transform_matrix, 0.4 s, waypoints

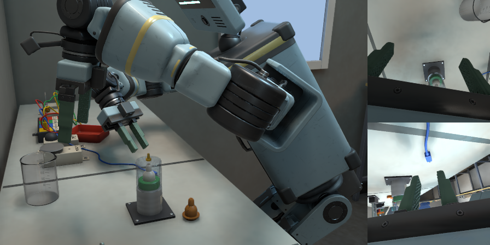R 398 199 937, -54 47 -70, -66 -75 0, 28. L 483 469 1076, 17 1 -99, 0 -100 -1, 110. Base. Camera 295 1112 1273, -2 -96 -29, -100 2 1
right matrix: 0.528 -0.659 -0.535 0.398 -0.465 -0.752 0.467 0.199 -0.710 0.002 -0.704 0.937; gripper: 0.028
left matrix: 0.986 -0.001 0.167 0.483 -0.002 -1.000 0.007 0.469 0.167 -0.008 -0.986 1.076; gripper: 0.110
base: 0.000 0.000 0.000

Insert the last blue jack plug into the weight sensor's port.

right matrix: 0.520 -0.666 -0.535 0.365 -0.474 -0.746 0.468 0.224 -0.711 0.010 -0.704 0.876; gripper: 0.022
left matrix: 0.986 -0.001 0.167 0.483 -0.002 -1.000 0.007 0.469 0.167 -0.008 -0.986 1.075
